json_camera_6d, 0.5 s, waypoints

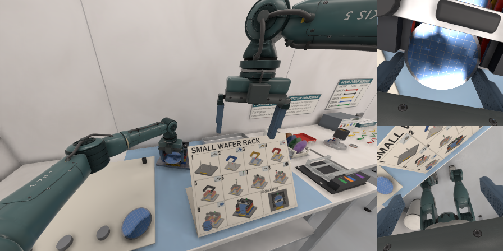R 136 11 307, 0 90 44, 98 9 -19, 110. L -88 179 676, 1 86 51, 99 7 -14, 98. Base. Camera 520, 0 -90 -44
{"right": {"position": [0.136, 0.011, 0.307], "rotation": [0.212, -0.426, 0.880, 0.977, 0.092, -0.191], "gripper": 0.110}, "left": {"position": [-0.088, 0.179, 0.676], "rotation": [0.154, -0.501, 0.852, 0.988, 0.067, -0.139], "gripper": 0.098}, "base": [0.000, 0.000, 0.000]}

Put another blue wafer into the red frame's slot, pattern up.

{"right": {"position": [0.136, 0.012, 0.307], "rotation": [0.212, -0.426, 0.880, 0.977, 0.093, -0.191], "gripper": 0.110}, "left": {"position": [-0.086, 0.174, 0.685], "rotation": [0.169, -0.502, 0.848, 0.986, 0.078, -0.150], "gripper": 0.096}, "base": [0.000, 0.000, 0.000]}
